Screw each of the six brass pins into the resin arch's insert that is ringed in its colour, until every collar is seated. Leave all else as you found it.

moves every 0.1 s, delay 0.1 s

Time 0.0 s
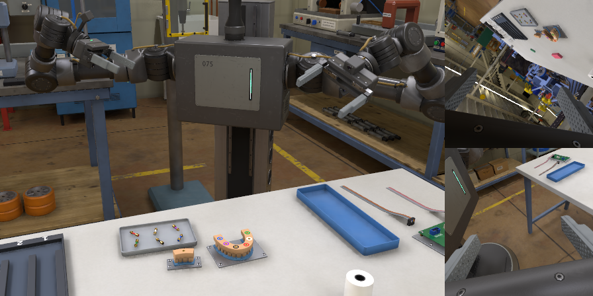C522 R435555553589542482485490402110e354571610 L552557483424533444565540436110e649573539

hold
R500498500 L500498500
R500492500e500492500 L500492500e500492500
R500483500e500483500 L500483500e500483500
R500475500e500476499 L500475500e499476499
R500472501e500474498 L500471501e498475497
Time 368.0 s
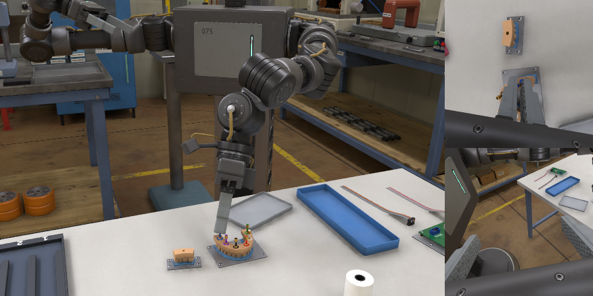C522 R435530553589542482484490402110e354546610 L499604424482588457513546588006e551546500

L500499500489555473500
L500499500489554473500
L500499500488555474500
L500499500488555474500
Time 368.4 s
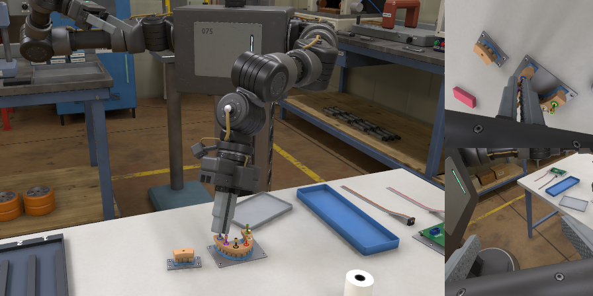C522 R435530553589542482485490402110e354546610 L499604424482589457581538545006e550542500

L500499500489555474500
L500499500489554473500
L500500500488555473500
L500500500488555473500
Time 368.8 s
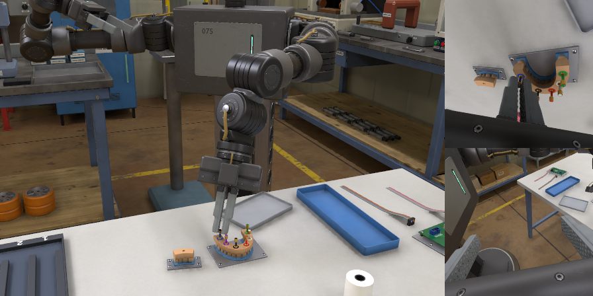C522 R435530553589542482484490402110e354546610 L499604424482588457593501464005e551537500

L501500500489555473500
L501500500489554473500
L500500500489554473500
L500500500488554473500
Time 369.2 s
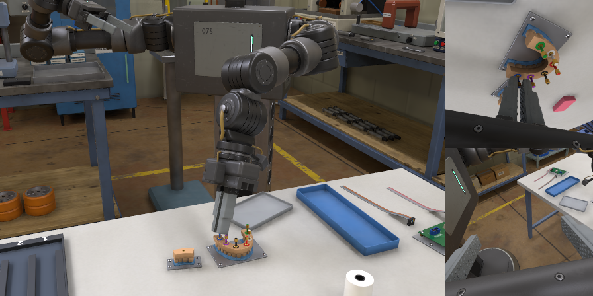C522 R435530553589542482484490402110e354546610 L499604424482588457540467415006e551533501

L500499500488554473500e497484502
L500499500489555473500
L500499500489555473500
L500499500489555474500
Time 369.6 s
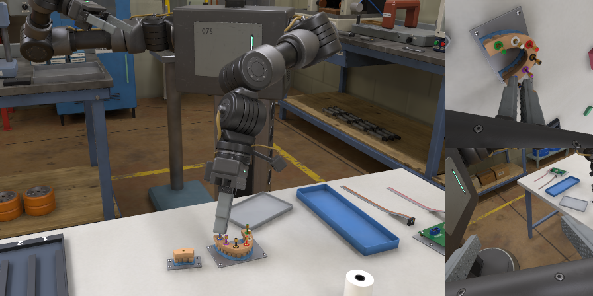C522 R435530553589542482485490402110e354546610 L499604424482588457461453421006e550527502

L500499500489555474500
L500499500491544478510
L500499500494525487506
hold
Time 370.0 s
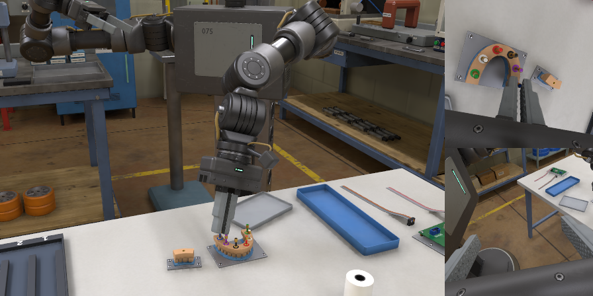C522 R435530553589542482485490402110e354546610 L499604424482588457410467470006e548523503

L501500500499502499500
L501501500500500500500
hold
L500500500
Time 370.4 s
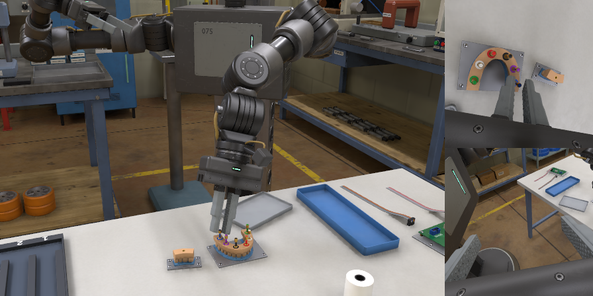C522 R435530553589542482484490402110e354546610 L499604424482588456409469474012e548523503

hold
hold
L500499500504480510500
L500498500508461520500
L500498500510449525500
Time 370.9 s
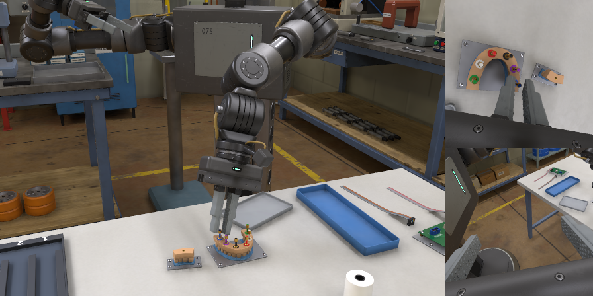C522 R435530553589542482484490402110e354546610 L499604424482588457417463459012e549524502

L500497500511448526500
L501498501511447526500
L501497500511447526500
L500499500511447526500
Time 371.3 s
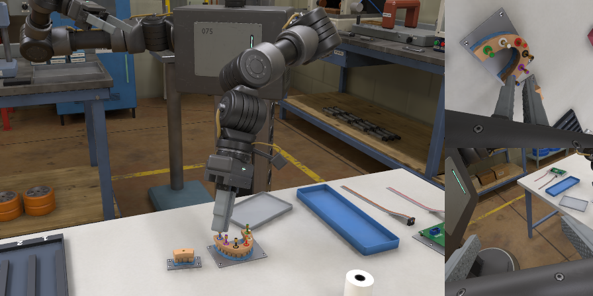C522 R435530553589542482484490402110e354546610 L499603424482588457469453417012e550527501

L500499500511447526500
L500501500511447526500
L500500500511447526500
L500500500511447526500
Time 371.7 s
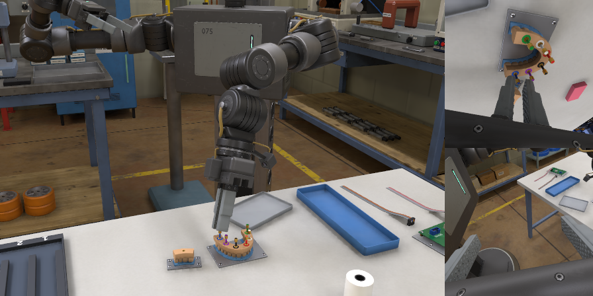C522 R435530553589542482484490402110e354546610 L499603424482588457553472420012e551534501

L500500500510446526500
L500500500510447526500
L500500500511447526500
L500499500511448526500
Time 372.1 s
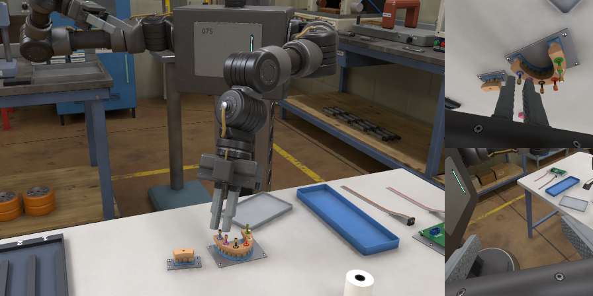C522 R435530553589542482485490402110e354546610 L499603424482588456597508475012e552538500

L500500500511447526500
L500500500511447526500
L500500500511447526500
L500500501511448526500
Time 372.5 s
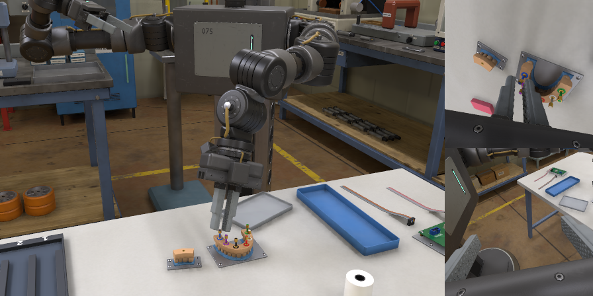C522 R435530553589542482485490402110e354546610 L499603424482588457580539545012e551542500

L500500501511447526500
L500500500511447526500
L500500500511447526500
L500500500511448525500
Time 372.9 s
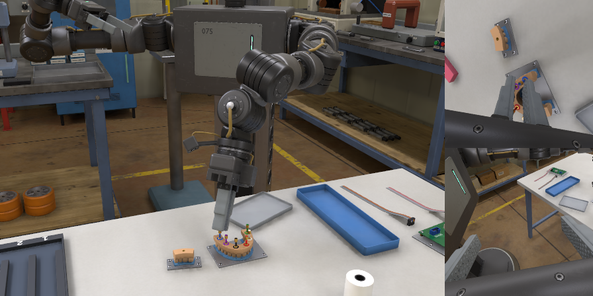C522 R435530553589542482485490402110e354546610 L499603424481588457524547585012e552544500

L500500500511447526500
L500500500511447526500
L501500500510447526500
L500500500510448526500
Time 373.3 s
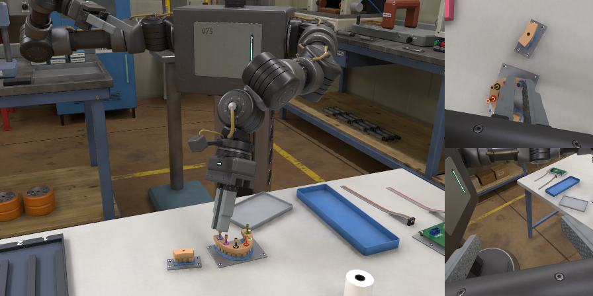C522 R435530553589542482484490402110e354546610 L499603424482588457441525576012e552549500

L500501500510449525500
L500502500509459520500
L500504500506473513497
L500503500503487506497
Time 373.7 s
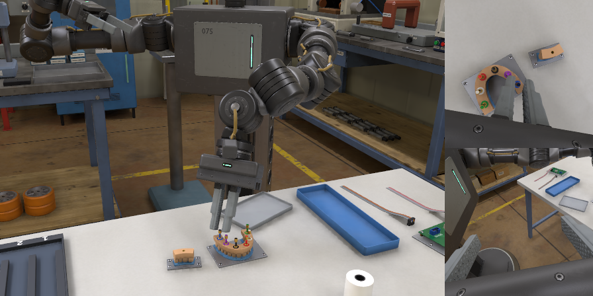C522 R435530553589542482484490402110e354546610 L499603424482588457404494528012e551553501

L500502500501496502497
L500500500500501500497
hold
hold
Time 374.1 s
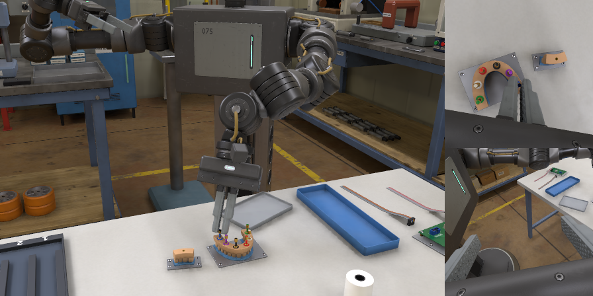C522 R435530553589542482485490402110e354546610 L499604424482588457403491522005e551553501

hold
hold
L500500500496520490500
L500500500492540481500
L500500500489552475500
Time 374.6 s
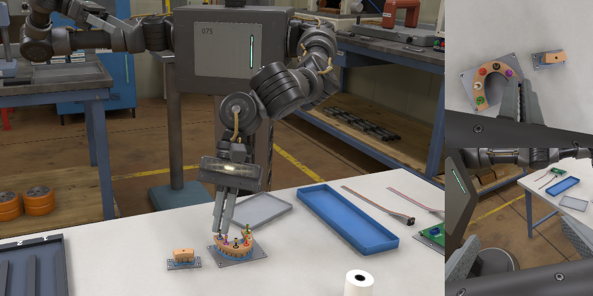C522 R435530553589542482485490402110e354546610 L499604424482588457407499537005e551552501

L501500500489554474500
L501500500488554473500e501488499
L501500500488554473500
L500499500488554473500
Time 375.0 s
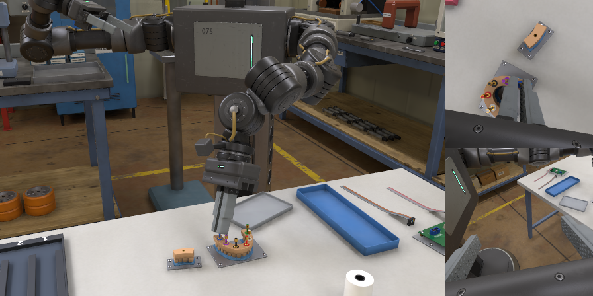C522 R435530553589542482484490402110e354546610 L499604424481588457450529582006e552549500

L500499500489553473500
L500499500489554473500
L500499500488554473500
L500499500488554474500
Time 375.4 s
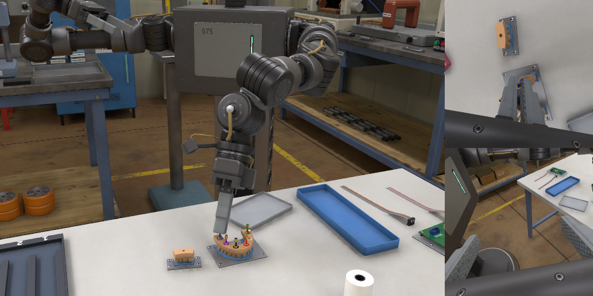C522 R435530553589542482485490402110e354546610 L499604424482588457528546584006e551545500

L500499500488554474500
L500499500489554474500
L500499500489554473500
L500499500489554473500
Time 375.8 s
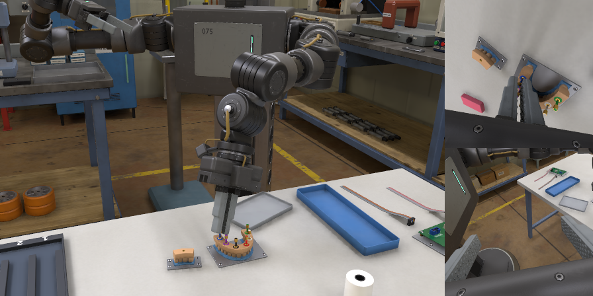C522 R435530553589542482485490402110e354546610 L499604424481588457588535533006e552541500

L500499500488554473500
L500499500489554474500
L500500500489554474500
L500500500489554474500
